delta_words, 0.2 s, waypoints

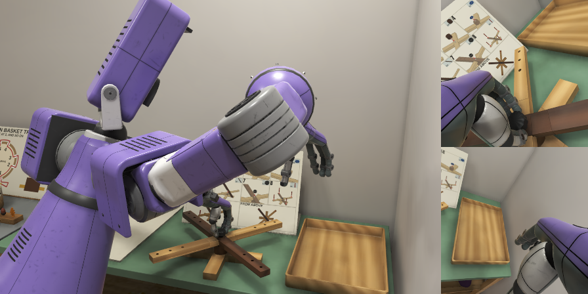R 181 318 935, 0 100 0, 76 0 65, 96, tips 15 -12 123, 21 106 124, 4 106 125, -13 107 122. L -1 607 1251, 0 100 0, -64 0 -77, 23, tips 16 -28 124, 23 -66 125, 6 -65 124, -10 -40 63. Base. Camera 699, 0 26 97, 100 0 0

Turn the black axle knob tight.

R right 0 L right 1 near 1 ccw 8 close 15t501473490i499514496m499513495r500500498 B500500500
